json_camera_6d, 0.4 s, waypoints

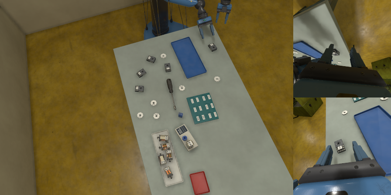R 439 -445 1699, 30 94 18, -95 29 10, 64. L 546 -560 1742, -4 80 60, 97 17 -17, 53. Base. Camera 2294, -9 -41 -91
{"right": {"position": [0.439, -0.445, 1.699], "rotation": [-0.042, 0.198, -0.979, -0.952, 0.289, 0.099], "gripper": 0.064}, "left": {"position": [0.546, -0.560, 1.742], "rotation": [0.236, -0.575, 0.783, 0.971, 0.173, -0.166], "gripper": 0.053}, "base": [0.000, 0.000, 0.000]}

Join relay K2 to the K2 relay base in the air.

{"right": {"position": [0.465, -0.432, 1.711], "rotation": [0.116, 0.031, -0.993, -0.910, 0.405, -0.094], "gripper": 0.064}, "left": {"position": [0.546, -0.560, 1.742], "rotation": [0.236, -0.575, 0.784, 0.971, 0.173, -0.166], "gripper": 0.053}, "base": [0.000, 0.000, 0.001]}
